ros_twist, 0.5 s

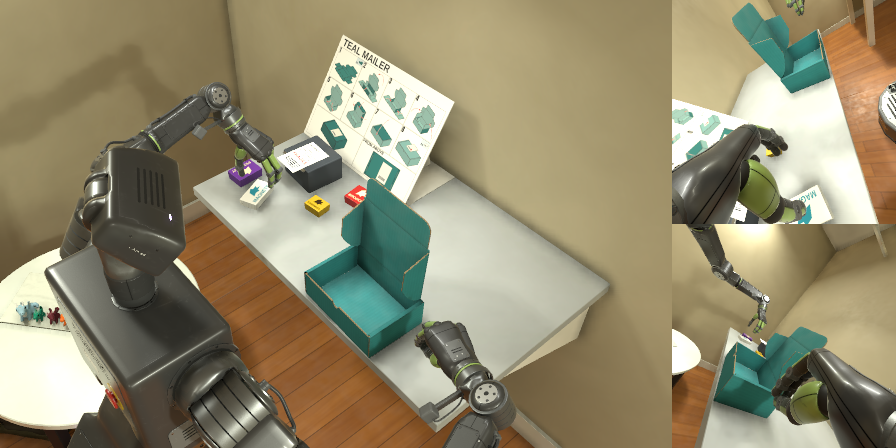R 460 -195 937, 20 60 -77, 23 74 63, 0, tips 15 41 124, 23 50 125, 6 49 125, -10 41 60, -22 40 55. L 512 441 913, 0 0 -100, -43 90 0, 71, tips 15 -4 124, 24 -89 125, 6 -89 125, -10 -40 66, -22 -39 59. Base. Camera -168 -710 2047, 45 55 -70, 77 -64 -1

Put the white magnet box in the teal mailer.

right_twist: {linear: {x: -0.014, y: -0.016, z: 0.001}, angular: {x: -0.02, y: 0.01, z: 0.03}}
right_gripper: {position: 0.000}
right_thumb: {thumb_x: 0.000, thumb_y: 0.000, thumb_z: 0.000}
right_index: {index_x: 0.000, index_y: 0.000, index_z: 0.000}
right_middle: {middle_x: 0.000, middle_y: 0.000, middle_z: 0.000}
right_ring: {ring_x: 0.000, ring_y: 0.000, ring_z: 0.000}
right_little: {little_x: 0.000, little_y: 0.000, little_z: 0.000}
left_twist: {linear: {x: 0.014, y: 0.065, z: -0.036}, angular: {x: 0.00, y: 0.01, z: -0.04}}
left_gripper: {position: 0.070}
left_thumb: {thumb_x: 0.000, thumb_y: 0.000, thumb_z: 0.000}
left_index: {index_x: 0.000, index_y: 0.000, index_z: 0.000}
left_middle: {middle_x: 0.000, middle_y: 0.000, middle_z: 0.000}
left_ring: {ring_x: 0.000, ring_y: 0.000, ring_z: 0.000}
left_little: {little_x: 0.000, little_y: 0.000, little_z: 0.000}
cmd_vel: {linear: {x: 0.000, y: 0.000}, angular: {z: 0.000}}
